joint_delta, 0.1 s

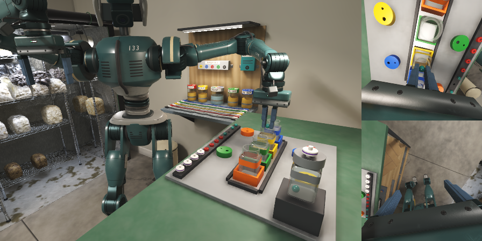R joints 115 36 -88 105 -66 100 -108, 398 -124 316, 0 0 -100, 0 -100 0, 110. L joints 48 105 -60 102 -82 77 -35, 303 560 131, 1 0 -100, -55 -83 0, 15. Torso joints 438. Base. Camera 973 294 390, -94 -6 -34, -5 100 -3

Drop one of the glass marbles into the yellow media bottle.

L500500500500500500500512 B500500500
